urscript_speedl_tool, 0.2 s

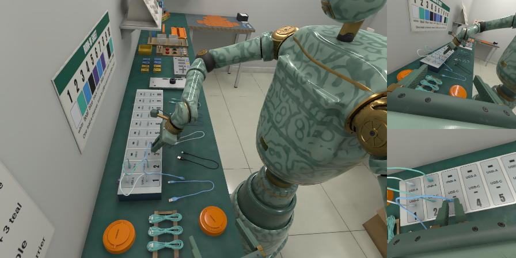R -100 618 572, -55 84 -4, -9 -1 100, 14. L 96 490 199, -36 21 91, 93 1 37, 110. Base. Camera 717, 6 66 75, 100 -9 0

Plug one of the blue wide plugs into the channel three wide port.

speedl(in_tool([0.174, 0.024, 0.136, -0.01, -0.07, -0.01]), a=5) # right
rq_move(255) # right
speedl(in_tool([0.000, 0.000, 0.000, 0.00, 0.00, 0.00]), a=5) # left
rq_move(0) # left
set_base([0.000, 0.000, 0.00])
